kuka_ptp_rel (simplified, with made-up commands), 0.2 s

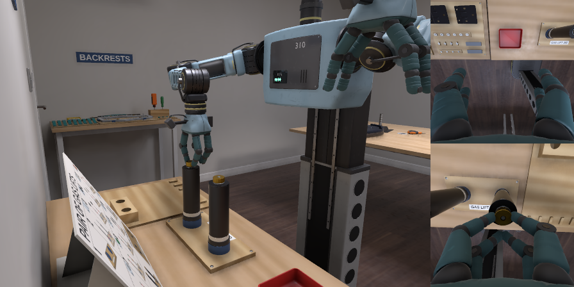R joints 76 34 -89 111 77 -88 164, 401 -73 197, 0 0 -100, 6 -100 0, 19, tips 18 -16 130, 19 19 131, -19 5 130, -19 -5 130. L joints -38 86 67 126 106 -115 127, 321 372 412, 0 0 -100, 0 -100 0, 112, tips 19 66 131, 19 -66 131, -19 -66 131, -19 66 131. Torso joints 775. Base. Camera 758 632 416, -50 -84 -21, -86 51 0

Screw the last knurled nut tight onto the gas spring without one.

R: PTP_REL {A1 0.51, A2 0.64, A3 -0.18, A4 0.05, A5 0.59, A6 0.31, A7 -9.69}
R: GRIP(19.6)
R: SET_thumb({thumb_x -0.1, thumb_y -19.4, thumb_z 8.1})
R: SET_index({index_x 0.5, index_y 30.2, index_z 16.0})
R: SET_middle({middle_x 0.0, middle_y 25.8, middle_z 17.1})
R: SET_ring({ring_x 0.0, ring_y -25.8, ring_z 17.1})
